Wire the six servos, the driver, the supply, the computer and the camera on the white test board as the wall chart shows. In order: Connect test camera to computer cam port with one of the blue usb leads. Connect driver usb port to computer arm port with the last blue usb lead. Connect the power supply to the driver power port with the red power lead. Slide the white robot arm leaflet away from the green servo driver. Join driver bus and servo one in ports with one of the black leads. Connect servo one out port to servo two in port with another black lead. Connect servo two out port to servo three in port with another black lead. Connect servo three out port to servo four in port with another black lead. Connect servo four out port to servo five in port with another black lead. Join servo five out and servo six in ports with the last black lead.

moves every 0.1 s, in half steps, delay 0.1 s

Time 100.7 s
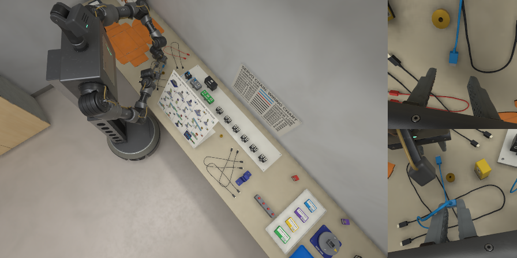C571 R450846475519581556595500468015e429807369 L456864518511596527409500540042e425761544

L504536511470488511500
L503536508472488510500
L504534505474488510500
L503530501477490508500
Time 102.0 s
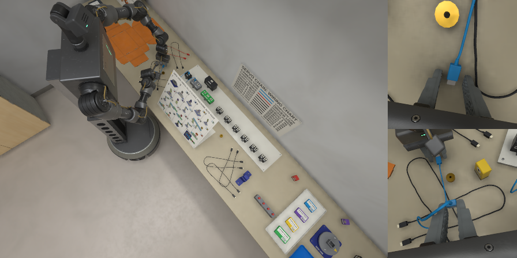C571 R450846475519581556595500468015e429807369 L457878520500600501404499529033e420765544

L500500500500500500500
hold
hold
hold
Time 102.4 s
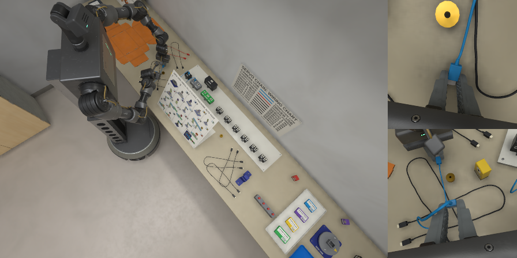C571 R450846475519581556595500468015e429807369 L457878520500600500404500529015e420765544

hold
hold
R493492486504496494500 L500476500
R485484469509492488500 L500448500497500499500
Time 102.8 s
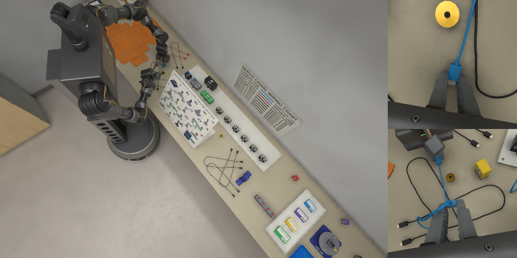C571 R450846475519581556595500468015e429807369 L457878520499600500404499529015e420765544

R472474446513488483500 L500414500487498494500
R465466432516482479500 L499396498477498489500
R461462421518478479500e535494385 L499392498469498486500e436428564
R464458417518476479500e532488384 L501396496465498485500
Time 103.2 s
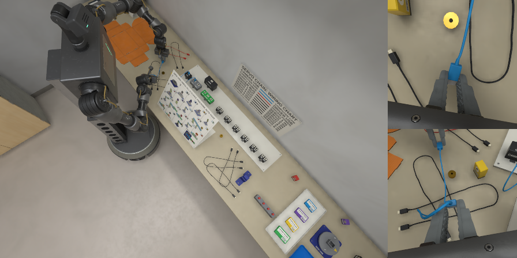C571 R444841464523572565597490478015e433808354 L457860520505599490404508528015e414756553

R471456415515474482500e527480386 L505406490462498484500
R479456412511472483500e528474390 L512414481462498482500
R491454410506470487500 L521420469462498482500
R505454413501472491500 L527426458463500479500
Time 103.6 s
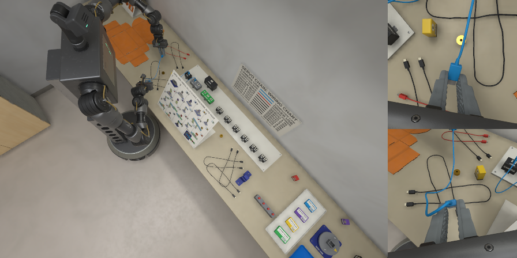C571 R439832447518564575598479494015e439804331 L458842517517593466406525522015e401745562

R519458423498476494500 L534432452465500479500
R528464430495480498500 L536440447465500479500
R539466437492484501500 L538448441467502478500
R550466439491486503500 L541450438466502476500
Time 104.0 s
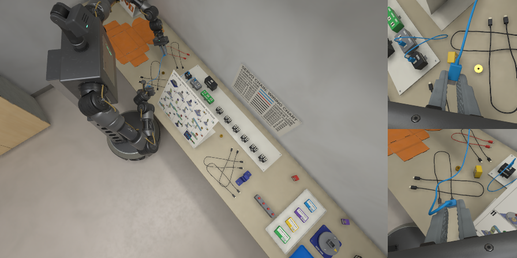C571 R443823431509564576596475509015e452793316 L465828507529578445411543514015e395742564

R562466441489488504500 L543458436468502476500
R572464440487488505500 L546460432467500474500
R581464443486492507500e566392472 L546468428467500474500
R587466445484496510500e554398474 L548472427469502473500
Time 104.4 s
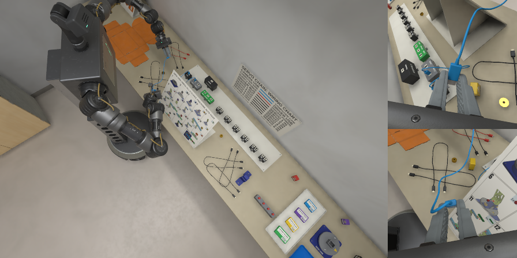C571 R455816419501570572596479519015e467774308 L474820494540558429420560503015e395746563

R589468451486498509500e539412477 L548478427471502472500
R592468454487500511500 L551480424471502472500
R591468458487502511500 L550484422473500472500
R593470458487504511500 L552486420472500470500
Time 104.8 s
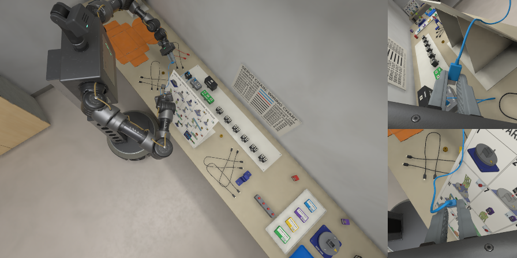C571 R473810410495576565597488521015e476756303 L484815479547534419432573491015e400756558

R594470460489506510500 L554490419474500469500e542570445
R591472463491506512500 L554494419476500468500e545570437
R578476468493506511500 L547496430480500473500
R561482474495504508500 L535500445484500480500
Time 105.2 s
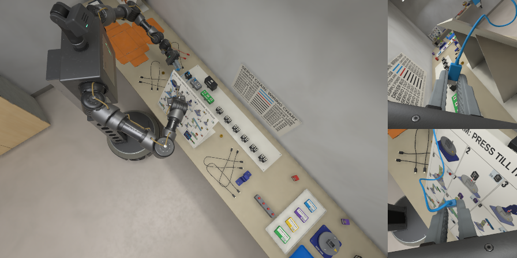C571 R491804402491580560598497518015e479745302 L495814463552508415449583478015e408770548

R535490485495504504500 L519498470491500488500
L506498487
hold
hold
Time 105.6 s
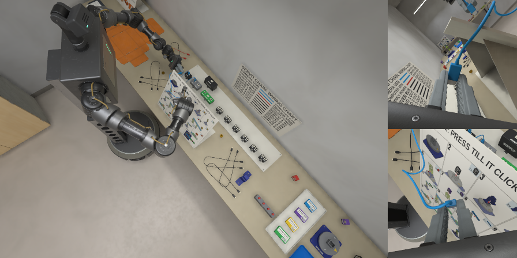C571 R498802399490581558599500516015e481741303 L499813457552500414455585473015e412777540

hold
hold
L500500500 B505500495
R500498500 B518500482
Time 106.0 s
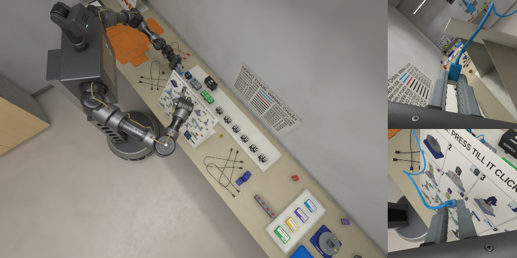C571 R498802399491581558599500516015e481741303 L499813457552500414455585473015e412777540

R502500499 B534499465
B546498452
R517508494 L517508494 B551498448
B549498451
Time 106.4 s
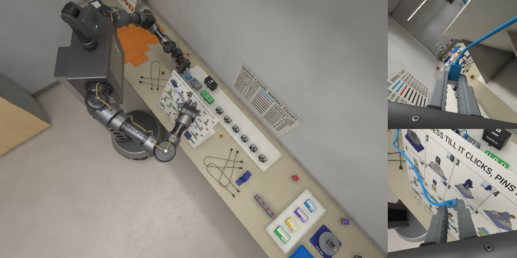C571 R510802388497581558600500506015e483741295 L517813446542500409453585478015e435777538

B539498460
B523499475
R484494504 B508500494
L484494508499498498500 B501500505
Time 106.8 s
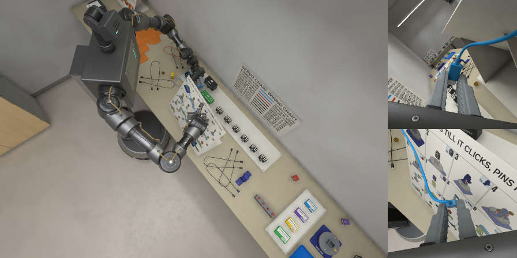C571 R524803375502581559600501496015e485741285 L536814432533501406450585483015e466777531

R488494507 B500500508
B501500511
R510504498 B502500513
B503500515
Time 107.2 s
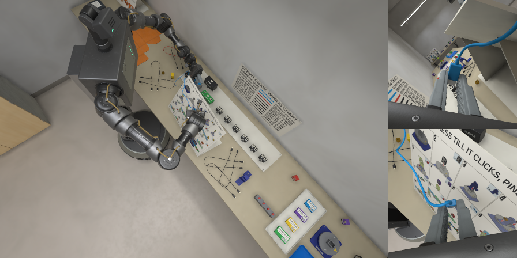C571 R522802379501581559600500498015e488741286 L533813436536500407452585481015e464777533

B503500516
B503500517
B502500517
B502500515
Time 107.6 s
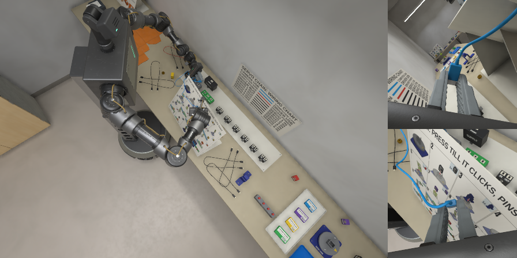C571 R525802385498581559600500503015e495741291 L534813442540500409452585479015e459777536

B502500513
B502500510
B502500507
hold
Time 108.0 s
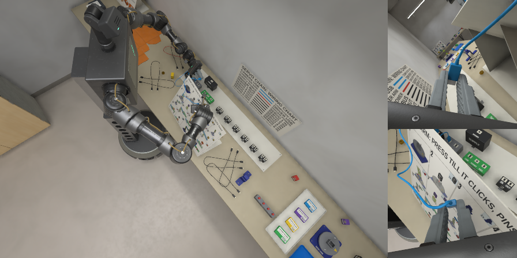C571 R527802389496581559600500507015e500741294 L534814447544500410453585477015e455777538

hold
B500500501
hold
R500500500 B500500502
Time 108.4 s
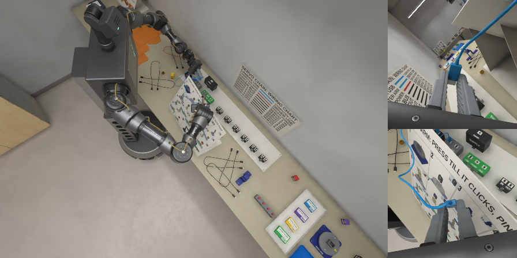C571 R527802390496581559600500507015e501741295 L533813448544500410453585477015e455777538

B500500503
B500500504
B501500504
B501500504
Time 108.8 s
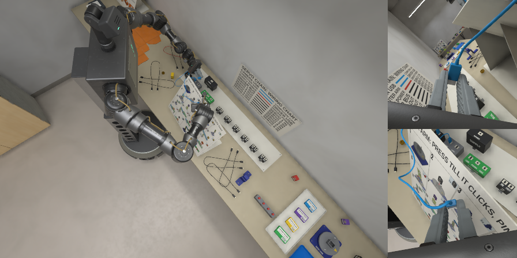C571 R527802391495581558600500508015e502741296 L533814449545500411453585477015e454777539

B501500505
B501500506
B501500506
B501500507
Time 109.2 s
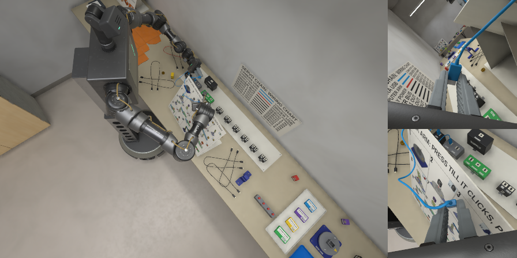C571 R528802393494581558600500509015e504741297 L533814451546500411454585476015e452777539

B501500507
B501500508
B501500508
B502500508
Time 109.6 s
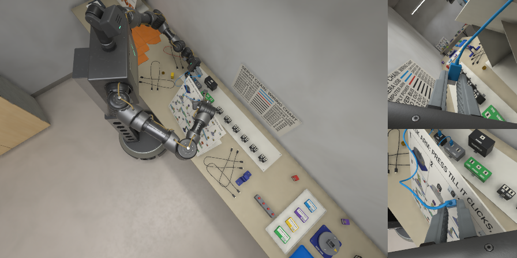C571 R529802395493581558599500511015e507741299 L533814453548500412454585475015e450777541

B502500508
B502500508
B501500509
B501500509
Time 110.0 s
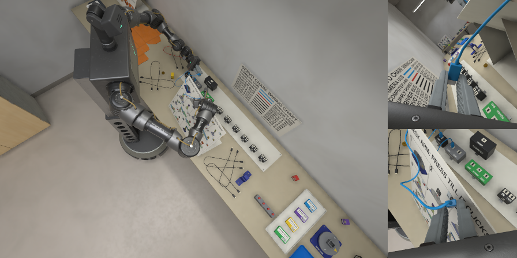C571 R530802398492581558599500514015e510741302 L532814457550500413455585474015e448777542

B501500510
B502500510
B502500510
B502500509
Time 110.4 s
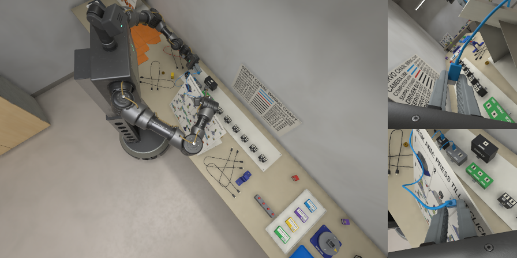C571 R530802402490581558599500517015e513741305 L531813460552500415456585473015e445777543

B502500509
B502500509
B501500510
B501500510
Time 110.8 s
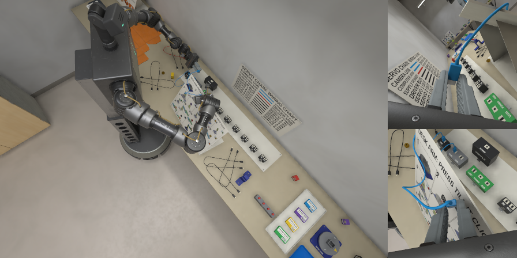C571 R531802405489581557598500519015e517741308 L531813464555500416456585472015e442777544

B501500509
B502500508
B502500508
B502500508
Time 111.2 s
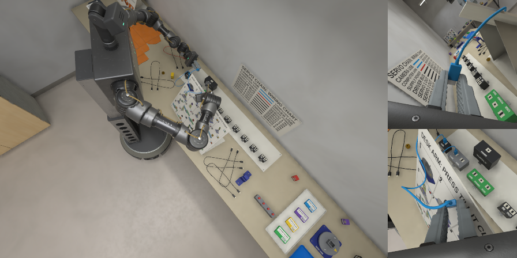C571 R532802409487581557598500522015e520741311 L530813467557500418457585470015e439777545

B501500508
B501500508
B501500507
B501500506
